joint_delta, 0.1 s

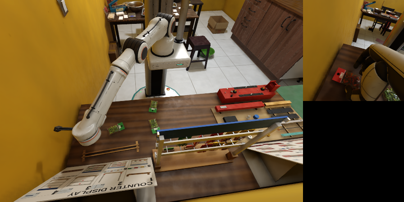R joints 34 80 33 -71 116 129, 534 -512 21, -6 -37 -93, -99 14 0, 39, tips 21 25 169, 21 108 170, 9 62 105, -14 57 94, -30 56 84. Torso joints 573. Base. Camera 940 -200 743, -60 9 -79, 13 99 1

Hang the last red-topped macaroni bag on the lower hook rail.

R500510493504494504501i501501500m500500500r500499500l500500500 B500500500
